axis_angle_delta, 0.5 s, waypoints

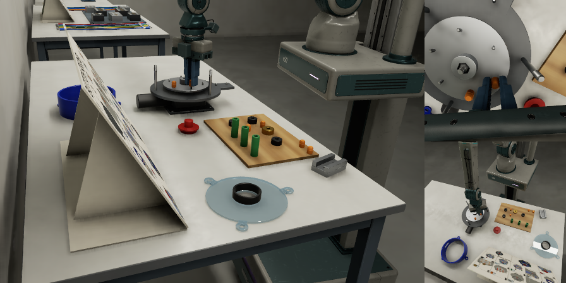R 489 -1 94, 0 0 -100, -63 78 0, 13. Base. Camera 724 1112 431, -24 -87 -42, -97 25 4

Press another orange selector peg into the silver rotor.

position: 0.0 0.1 -1.2; rotation: 0.08 0.76 -0.64 0.5; gripper: 0.0
base: 0.0 0.0 0.0
